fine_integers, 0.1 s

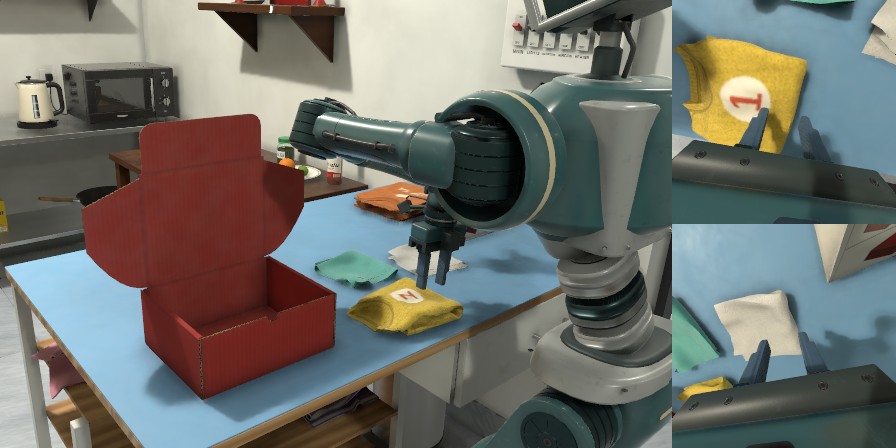R 470 -212 89, 1 4 -100, -16 -99 -4, 40. L 318 -4 55, 1 8 -100, -5 -100 -8, 43. Base. Camera -428 869 570, 72 -60 -33, -63 -78 3
46952,-21202,8856,-30948,2497,-99,4023,31846,-448,5458,-30638,743,-150,4311,0,0,0

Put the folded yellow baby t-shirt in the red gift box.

46948,-21205,8854,-30947,2498,-98,4023,31834,-547,3958,-30644,741,-160,4311,-7,0,0
